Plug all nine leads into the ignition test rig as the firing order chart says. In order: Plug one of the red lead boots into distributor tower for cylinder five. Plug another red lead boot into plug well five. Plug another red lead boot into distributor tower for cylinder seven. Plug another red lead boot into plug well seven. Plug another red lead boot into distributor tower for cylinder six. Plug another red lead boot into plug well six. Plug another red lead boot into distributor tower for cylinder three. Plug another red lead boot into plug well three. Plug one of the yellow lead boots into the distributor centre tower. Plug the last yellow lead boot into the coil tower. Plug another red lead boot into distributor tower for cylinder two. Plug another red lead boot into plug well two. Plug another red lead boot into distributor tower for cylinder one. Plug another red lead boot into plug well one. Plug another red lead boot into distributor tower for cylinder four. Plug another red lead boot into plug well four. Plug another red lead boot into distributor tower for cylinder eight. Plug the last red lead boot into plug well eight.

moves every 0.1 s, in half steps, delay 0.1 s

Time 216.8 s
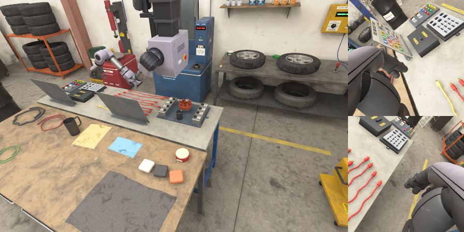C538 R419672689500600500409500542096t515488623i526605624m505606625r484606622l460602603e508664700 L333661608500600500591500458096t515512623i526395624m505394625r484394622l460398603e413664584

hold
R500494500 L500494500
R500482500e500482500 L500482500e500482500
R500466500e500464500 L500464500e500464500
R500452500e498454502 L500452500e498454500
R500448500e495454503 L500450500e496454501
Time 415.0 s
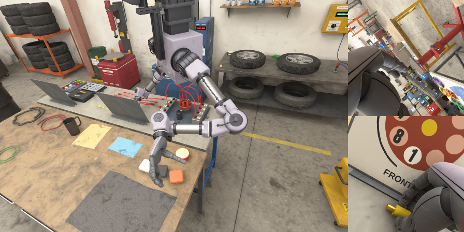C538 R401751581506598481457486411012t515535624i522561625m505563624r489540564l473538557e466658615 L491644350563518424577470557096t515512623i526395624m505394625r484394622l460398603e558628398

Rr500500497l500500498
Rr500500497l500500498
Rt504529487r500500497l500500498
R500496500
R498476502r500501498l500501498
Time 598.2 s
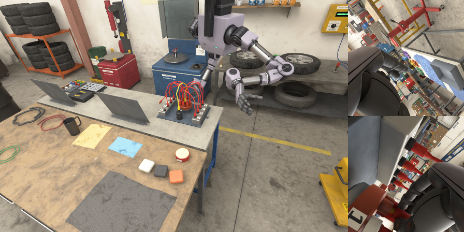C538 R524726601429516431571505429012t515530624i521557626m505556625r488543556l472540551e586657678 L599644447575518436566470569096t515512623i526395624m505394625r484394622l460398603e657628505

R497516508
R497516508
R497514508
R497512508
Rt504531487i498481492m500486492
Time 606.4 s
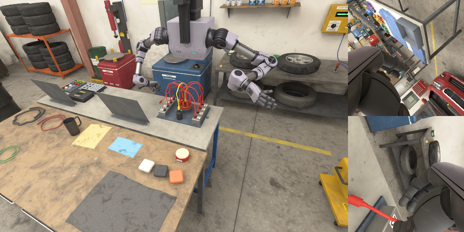C538 R448721628559576474537504593023t515528625i522566625m505566625r489540566l473538560e422624668 L625644458597518482523470593096t515512623i526395624m505394625r484394622l460398603e646628538

hold
hold
hold
hold
hold
R502506502504492503500t500496500i500504500m500504500
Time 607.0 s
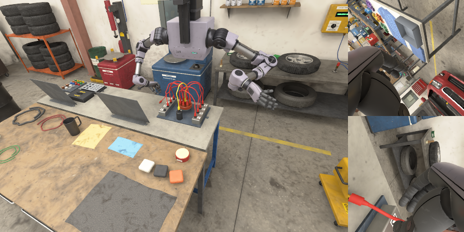C538 R449721629559576473537504593023t515528625i522566625m505566625r489540566l473538560e422624669 L625644459597518482522470593096t515512623i526395624m505394625r484394622l460398603e647628538

R503514507507484505500
R507520507509478507500
R509522507511476510500
R507518507511480510500
R503512505507486507500
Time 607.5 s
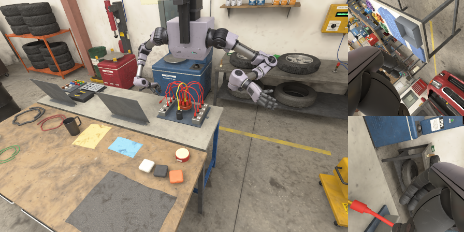C538 R450725631557581488522499598030t515524625i523570625m505569625r489540566l473538560e429633668 L625644459597518482522470593096t515512623i526395624m505394625r484394622l460398603e647628538

R502506502504492503500
R502502500502496500500
hold
hold
R492528501500502498500
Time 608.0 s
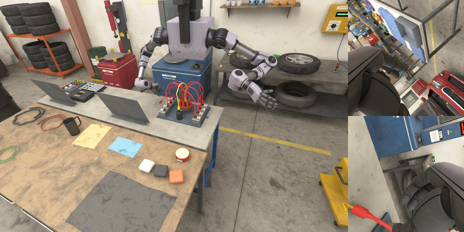C538 R450726632556582493517497599031t515524625i523570625m505569625r489540566l473538560e430635667 L625644459597518482522470593096t515512623i526395624m505394625r484394622l460398603e647628538

R485556504499502496500
R485574504499502496500
R485578504499502496500
R498564500
R506546499
